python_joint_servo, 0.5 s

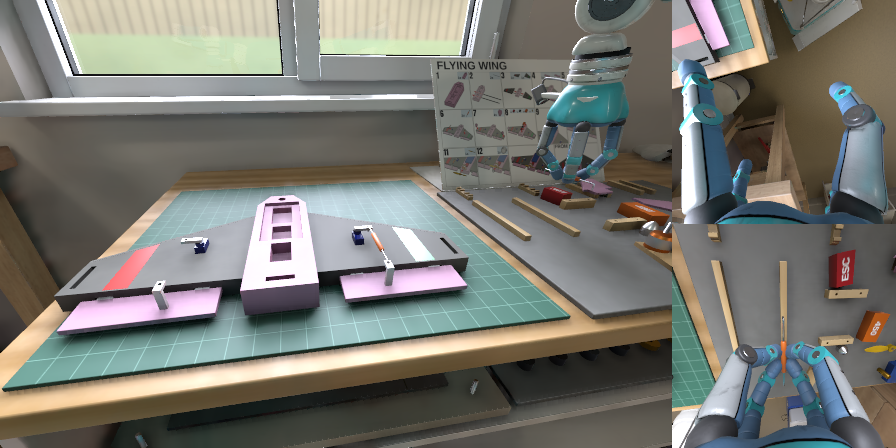R joints 94 99 -112 103 -83 69 -8, 377 -549 99, -4 -12 -99, -89 -45 9, 9, tips 0 -12 123, 11 0 123, 0 11 123, -11 0 122. L joints 92 73 -77 119 -77 86 -102, 402 255 196, 1 1 -100, -97 -23 -1, 122, tips 0 68 123, 93 0 111, 0 -68 123, -96 0 109. Torso joints 411. Base. Head -26 28. Camera 159 -41 232, 79 -40 -46, -45 -90 0
right.servo_j([1.644, 1.721, -1.963, 1.802, -1.457, 1.203, -0.138])
right.gripper.move(0.009)
right.move_thumb(0.000, -0.012, 0.123)
right.move_index(0.011, 0.000, 0.123)
right.move_middle(0.000, 0.011, 0.123)
right.move_ring(-0.011, 0.000, 0.122)
left.servo_j([1.603, 1.266, -1.341, 2.070, -1.343, 1.502, -1.775])
left.gripper.move(0.122)
left.move_thumb(0.000, 0.068, 0.123)
left.move_index(0.093, 0.000, 0.111)
left.move_middle(0.000, -0.068, 0.123)
left.move_ring(-0.096, 0.000, 0.109)
torso.move(0.411)
base.move(0.000, 0.000, 0.000)
head.move(-0.462, 0.481)

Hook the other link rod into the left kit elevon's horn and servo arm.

right.servo_j([1.692, 1.447, -1.893, 1.970, -1.470, 1.234, 0.316])
right.gripper.move(0.000)
right.move_thumb(0.000, -0.009, 0.122)
right.move_index(0.006, 0.000, 0.120)
right.move_middle(0.000, 0.007, 0.121)
right.move_ring(-0.007, 0.000, 0.120)
left.servo_j([1.603, 1.266, -1.340, 2.070, -1.342, 1.503, -1.775])
left.gripper.move(0.121)
left.move_index(0.096, 0.000, 0.108)
left.move_middle(0.000, -0.067, 0.123)
